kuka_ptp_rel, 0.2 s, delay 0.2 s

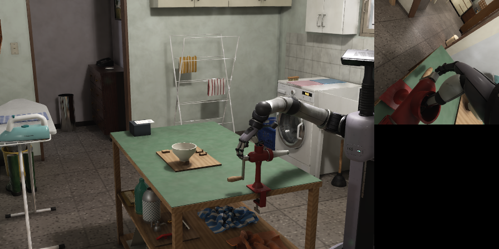R joints 117 22 62 48 -78 -73 39, 665 -167 167, -15 5 -99, 95 -28 -15, 74, tips 14 -5 104, 20 82 105, 6 83 105, -8 33 55. Torso joints 633. Base. Camera 1986 1110 784, -59 -77 -26, -79 61 -1

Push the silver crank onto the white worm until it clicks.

PTP_REL {A1 0.39, A2 0.07, A3 0.19, A4 -0.06, A5 1.06, A6 -1.49, A7 -0.38}
GRIP(63.8)
SET_thumb({thumb_x -0.6, thumb_y -1.9, thumb_z -0.8})
SET_index({index_x -0.2, index_y -1.6, index_z 0.0})
SET_middle({middle_x 0.0, middle_y -1.3, middle_z 0.0})
SET_ring({ring_x 0.0, ring_y 1.0, ring_z -0.1})
